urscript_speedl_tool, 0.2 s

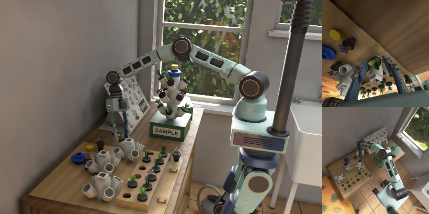R -155 702 1397, 16 92 -36, 71 14 69, 54. Base. Camera 790, 2 36 93, 100 -5 0

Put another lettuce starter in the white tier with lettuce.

speedl(in_tool([0.001, 0.000, -0.097, 0.00, 0.00, 0.00]), a=5)
rq_move(155)
set_base([0.000, 0.000, 0.00])
